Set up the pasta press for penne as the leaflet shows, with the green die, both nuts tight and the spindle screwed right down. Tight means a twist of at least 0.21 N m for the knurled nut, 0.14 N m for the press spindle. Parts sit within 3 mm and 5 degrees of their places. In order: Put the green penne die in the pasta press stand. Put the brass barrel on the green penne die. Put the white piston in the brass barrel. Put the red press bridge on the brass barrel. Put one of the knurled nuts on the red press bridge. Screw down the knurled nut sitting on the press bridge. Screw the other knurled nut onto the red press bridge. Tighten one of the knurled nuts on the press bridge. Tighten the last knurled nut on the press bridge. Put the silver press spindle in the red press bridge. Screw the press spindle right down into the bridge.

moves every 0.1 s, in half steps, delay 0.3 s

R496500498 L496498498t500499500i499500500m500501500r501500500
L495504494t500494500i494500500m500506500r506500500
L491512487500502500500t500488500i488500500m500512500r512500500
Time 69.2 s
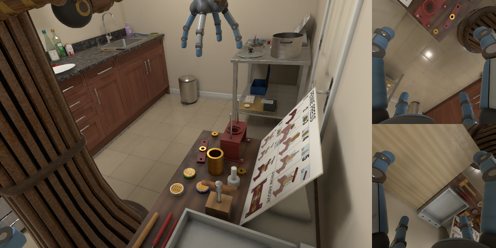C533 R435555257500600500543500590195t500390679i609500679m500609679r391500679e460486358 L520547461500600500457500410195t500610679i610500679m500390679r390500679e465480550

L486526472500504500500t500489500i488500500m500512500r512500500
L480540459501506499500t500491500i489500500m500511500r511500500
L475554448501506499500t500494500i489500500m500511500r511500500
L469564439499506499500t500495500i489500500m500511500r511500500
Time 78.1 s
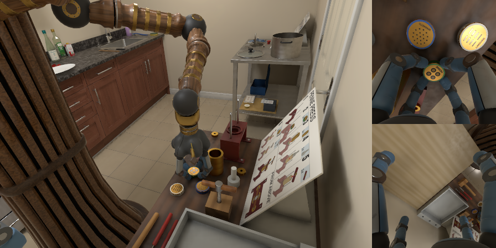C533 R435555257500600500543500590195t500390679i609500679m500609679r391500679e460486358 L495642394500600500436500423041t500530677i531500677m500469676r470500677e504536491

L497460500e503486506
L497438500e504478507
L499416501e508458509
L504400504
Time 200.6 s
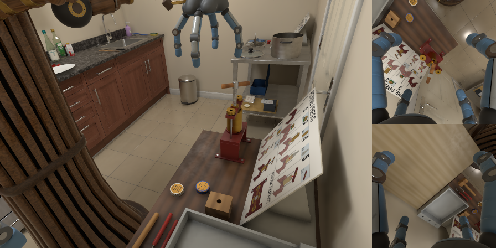C533 R435555257500600500543500590195t500390679i609500679m500609679r391500679e460485358 L514543421500600500407500537170t500595679i595500679m500405679r405500679e493485522

hold
hold
hold
hold
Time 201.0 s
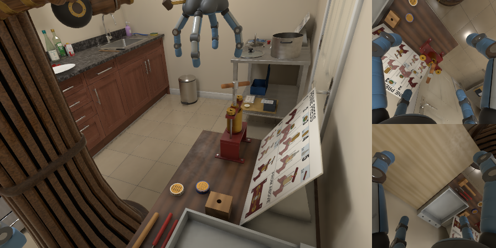C533 R435555257500600500543500590195t500390679i609500679m500609679r391500679e460485358 L514543421500600500407500537170t500595679i595500679m500405679r405500679e493485522

done
